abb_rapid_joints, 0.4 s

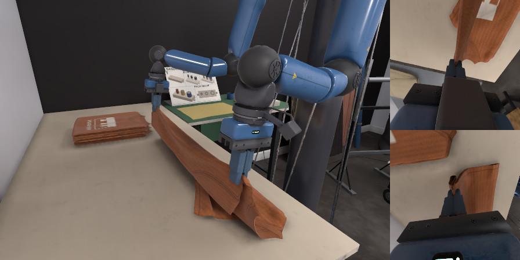R joints 16 7 97 2 -98 -106, 487 -327 958, 11 0 -99, -99 0 -11, 4. L joints 9 5 99 1 -98 -98, 486 273 956, 12 -1 -99, -99 0 -12, 5. Torso joints 830. Base. Camera 748 602 1214, -41 -84 -35, -90 44 0
T_ROB_R: MoveAbsJ [16.2,7.0,97.0,1.6,-98.0,-105.9], vmax, fine, tool0;
T_ROB_R: g_MoveTo 4.2;
T_ROB_L: MoveAbsJ [8.8,4.8,99.4,1.3,-97.7,-98.4], vmax, fine, tool0;
T_ROB_L: g_MoveTo 5.2;
Set_torso [830.2];
Set_base [0.0,0.0,0.0];

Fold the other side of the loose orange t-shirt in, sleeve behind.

T_ROB_R: MoveAbsJ [15.5,9.2,92.0,1.2,-96.3,-105.3], vmax, fine, tool0;
T_ROB_R: g_MoveTo 1.0;
T_ROB_L: MoveAbsJ [8.3,7.0,94.7,0.7,-96.0,-98.1], vmax, fine, tool0;
T_ROB_L: g_MoveTo 6.7;
Set_base [0.1,0.0,0.0];
